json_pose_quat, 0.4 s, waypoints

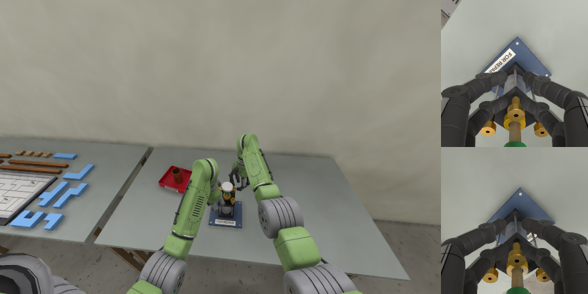R 620 -35 177, -8 8 -99, -71 -71 0, 17, tips 18 -17 147, 18 16 146, -18 17 146, -18 -16 147. L 504 74 176, 9 -9 -99, 71 71 0, 17, tips 18 17 146, 18 -16 146, -18 -17 147, -18 17 147. Base. Camera 119 8 842, 76 7 -64, 10 -100 0
{"right": {"position": [0.620, -0.035, 0.177], "rotation": [0.022, -0.922, 0.382, 0.055], "gripper": 0.017, "thumb": [0.018, -0.017, 0.147], "index": [0.018, 0.016, 0.146], "middle": [-0.018, 0.017, 0.146], "ring": [-0.018, -0.016, 0.147]}, "left": {"position": [0.504, 0.074, 0.176], "rotation": [0.059, 0.383, 0.922, -0.022], "gripper": 0.017, "thumb": [0.018, 0.017, 0.146], "index": [0.018, -0.016, 0.146], "middle": [-0.018, -0.017, 0.147], "ring": [-0.018, 0.017, 0.147]}, "base": [0.000, 0.000, 0.000]}

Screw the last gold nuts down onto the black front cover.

{"right": {"position": [0.608, 0.002, 0.176], "middle": [-0.018, 0.014, 0.147], "ring": [-0.018, -0.016, 0.146]}, "left": {"position": [0.517, 0.037, 0.175], "thumb": [0.018, 0.017, 0.147], "index": [0.018, -0.016, 0.147], "middle": [-0.018, -0.016, 0.147], "ring": [-0.018, 0.014, 0.146]}}
